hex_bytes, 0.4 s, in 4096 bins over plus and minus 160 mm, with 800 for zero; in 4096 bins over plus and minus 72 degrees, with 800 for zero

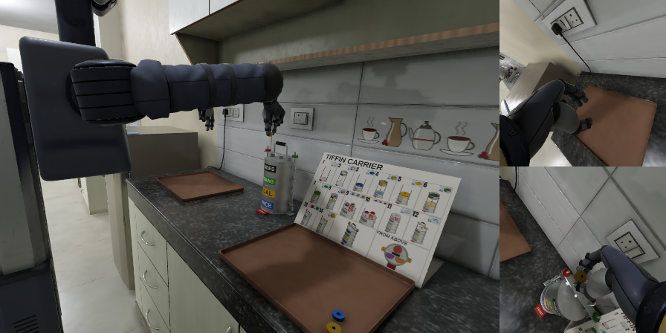R 85 100 1046, -1 100 0, 45 1 89, 18, tips 14 31 124, 24 63 125, 6 65 125, -10 43 56, -22 41 51. L -196 109 1244, 0 100 0, -4 0 -100, 31, tips 14 -23 124, 24 -70 125, 6 -70 125, -10 -40 66, -22 -39 60. Base. Camera 426, 1 23 97, 100 -4 0

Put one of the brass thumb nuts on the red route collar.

8968E58B7802804842F627EE78683580D83880C80B83D817800800800800800800800800800800800800AD8800800800800800800800800800800800800800800800800800800
